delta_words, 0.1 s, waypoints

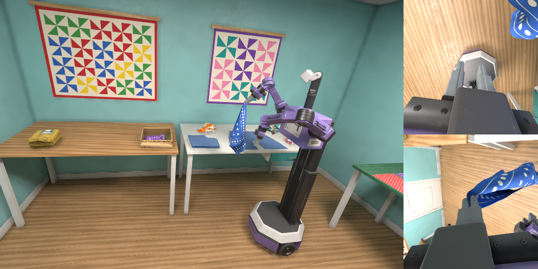R 389 338 1516, -64 77 -1, 70 60 38, 2. L 493 639 1393, -17 98 4, 25 0 97, 24. Base. Camera 881, 4 39 92, 100 -9 0

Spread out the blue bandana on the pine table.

R near 1 tipaway 0 close 1 L near 1 tipaway 0 B560500505
